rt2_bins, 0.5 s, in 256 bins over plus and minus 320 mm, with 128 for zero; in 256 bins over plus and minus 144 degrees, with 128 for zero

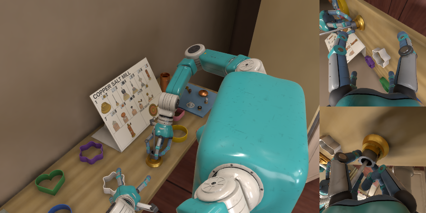R 319 -73 871, -1 52 -85, -99 -11 -5, 32, tips 0 -41 123, -17 0 79, 0 5 121, -43 0 123. L 339 144 910, 28 -77 -58, -66 28 -70, 126, tips 0 73 123, 73 0 123, 0 -73 123, -73 0 123. Base. Camera 56 627 1697, 28 -74 -62, -93 -36 1

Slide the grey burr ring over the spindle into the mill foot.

0 128 128 131 128 128 128 221 128 129 128 128 128 128 128 128 128 128 128 128 128 128 128 128 128 128 0 128 128 128 128 128 128 128 128 128 128 128 128 128 128 128
